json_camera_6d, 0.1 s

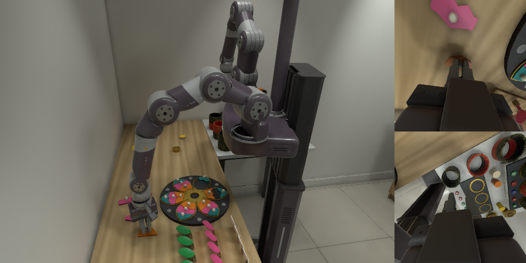R 159 -193 1435, 0 90 44, 10 -44 89, 26. L -195 367 941, 1 90 44, 91 -19 36, 12. Base. Camera 1574, 0 -89 -45
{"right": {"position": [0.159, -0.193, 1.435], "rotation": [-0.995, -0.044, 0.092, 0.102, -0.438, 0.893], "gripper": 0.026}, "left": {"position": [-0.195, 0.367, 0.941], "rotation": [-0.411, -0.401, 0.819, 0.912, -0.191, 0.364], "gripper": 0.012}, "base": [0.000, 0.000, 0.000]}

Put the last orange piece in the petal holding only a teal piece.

{"right": {"position": [0.159, -0.193, 1.435], "rotation": [-0.995, -0.043, 0.092, 0.102, -0.438, 0.893], "gripper": 0.026}, "left": {"position": [-0.196, 0.362, 0.938], "rotation": [-0.411, -0.405, 0.817, 0.912, -0.185, 0.367], "gripper": 0.008}, "base": [0.000, 0.000, -0.001]}
